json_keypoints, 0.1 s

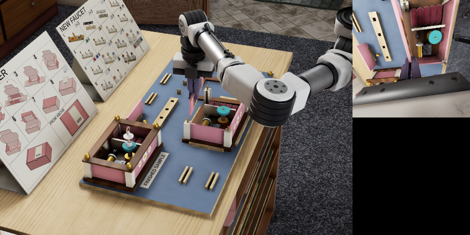R 639 166 145, 0 0 -100, -95 -30 0, 4. Base. Camera -72 1401 1060, 44 -69 -57, -86 -52 -2
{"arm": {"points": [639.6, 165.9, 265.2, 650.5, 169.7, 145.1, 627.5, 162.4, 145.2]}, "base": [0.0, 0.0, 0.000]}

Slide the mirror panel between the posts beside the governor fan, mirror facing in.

{"arm": {"points": [642.3, 161.7, 250.2, 652.0, 162.9, 130.2, 632.3, 159.1, 130.2]}}
